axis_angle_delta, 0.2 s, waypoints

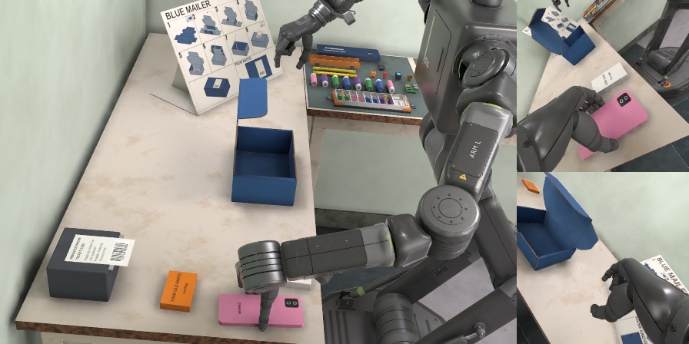R 367 -293 1002, 15 7 -99, 89 42 17, 34, tips 15 13 124, 15 80 125, 6 44 75, -10 40 66, -22 40 59. L 411 452 834, -2 -2 -100, -1 100 -2, 69, tips 16 0 124, 21 -85 126, 4 -84 125, -13 -83 122, -27 -88 110. Base. Camera 479 1308 1694, -3 -84 -55, -100 -2 9

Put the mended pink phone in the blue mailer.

right position: 0.0 0.0 0.0; gripper: 3.4; thumb: 0.0 -0.1 0.0; index: 0.0 0.0 0.0; middle: 0.0 0.0 0.0; ring: 0.0 0.0 0.0; little: 0.0 0.0 0.0
left position: -0.1 -0.2 -0.1; rotation: -0.91 0.41 -0.04 0.8; gripper: 5.4; thumb: 0.1 -2.8 -0.1; index: 0.0 0.8 0.0; middle: 0.0 0.8 -0.1; ring: 0.0 0.3 0.0; little: 0.0 -0.1 0.0
base: 0.0 0.0 0.0
